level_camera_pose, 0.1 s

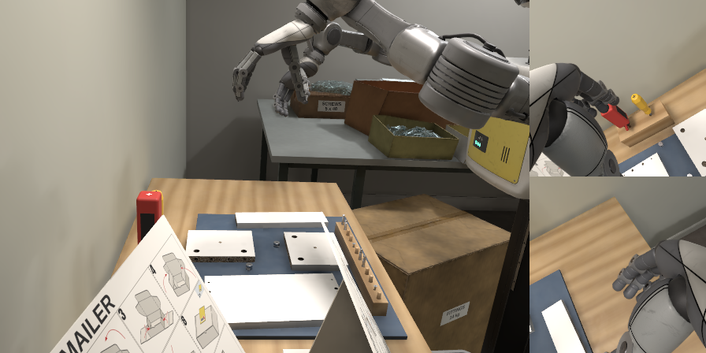R 93 290 1390, -2 72 -70, -69 49 53, 74, tips 11 6 134, 25 96 135, 6 96 135, -11 97 131. L 22 182 964, 0 100 0, 99 0 12, 104, tips 9 10 133, 25 -112 135, 6 -113 135, -11 -113 131. Base. Camera 590, 2 35 94, 100 -6 0
R523573597498572430431549553074t500500500i500500500m500500500r500500500 L506546491500600500599500512104t500500500i500500500m500500500r500500500 B500500500

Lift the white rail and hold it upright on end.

R523575595492565425442558557075
